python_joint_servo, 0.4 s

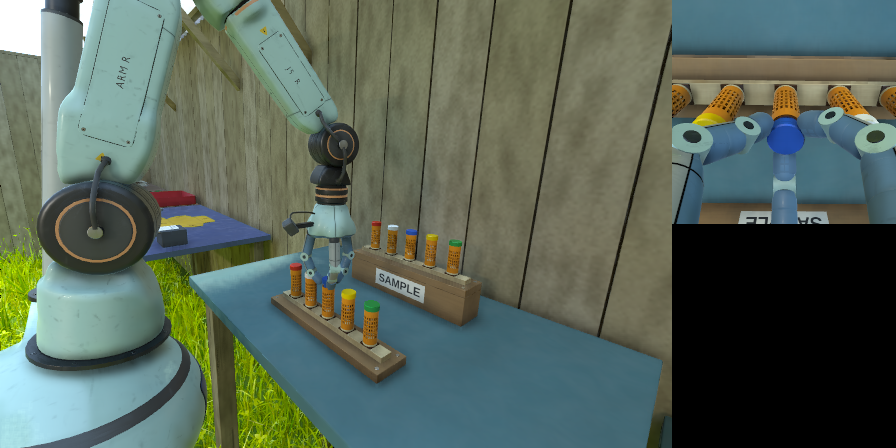R joints 16 2 133 3 38 -79, 299 -90 110, -1 0 -100, 49 87 0, 21, tips 0 -17 146, 17 10 146, -16 10 146. Torso joints 280. Base. Camera -57 -517 346, 64 74 -22, 76 -65 2
arm.servo_j([0.283, 0.027, 2.326, 0.055, 0.669, -1.379])
arm.gripper.move(0.021)
arm.move_thumb(0.000, -0.017, 0.146)
arm.move_index(0.017, 0.010, 0.146)
arm.move_middle(-0.016, 0.010, 0.146)
torso.move(0.280)
base.move(0.000, 0.000, 0.000)

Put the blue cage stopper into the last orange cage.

arm.servo_j([0.282, 0.057, 2.338, 0.058, 0.627, -1.381])
arm.gripper.move(0.006)
arm.move_thumb(0.000, -0.001, 0.138)
arm.move_index(-0.003, -0.003, 0.134)
arm.move_middle(0.004, -0.002, 0.134)
